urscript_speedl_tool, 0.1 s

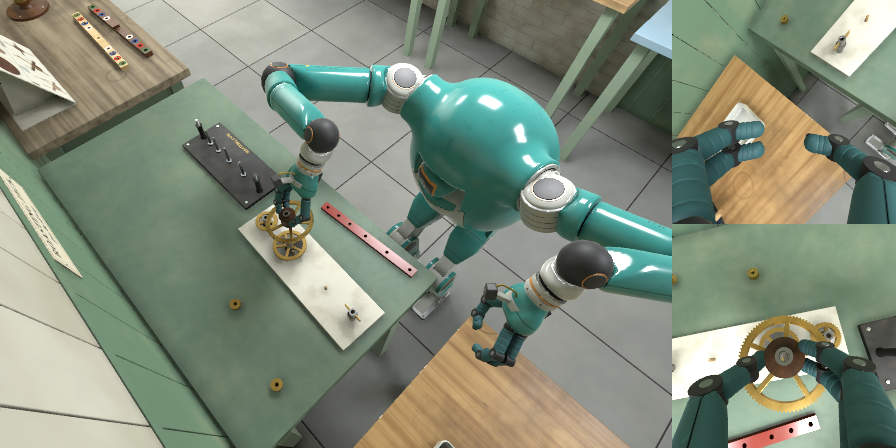R -121 808 503, -38 88 -27, -55 2 84, 31, tips 0 -25 145, 12 23 146, -12 24 146. L 255 725 179, -47 84 -26, 12 35 93, 38, tips 0 28 130, 12 -27 130, -12 -27 130. Base. Camera 956, 0 86 51, 100 0 0

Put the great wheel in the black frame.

speedl(in_tool([0.021, 0.181, 0.007, -0.40, 0.02, 0.59]), a=5) # right
rq_move(222) # right
set_thumb([0.000, 0.000, 0.000]) # right
set_index([0.000, 0.000, 0.000]) # right
set_middle([0.000, 0.000, 0.000]) # right
speedl(in_tool([0.000, 0.000, 0.000, 0.00, 0.00, 0.00]), a=5) # left
rq_move(178) # left
set_thumb([0.000, 0.000, 0.000]) # left
set_index([0.000, 0.000, 0.000]) # left
set_middle([0.000, 0.000, 0.000]) # left
set_base([0.000, 0.000, 0.00])
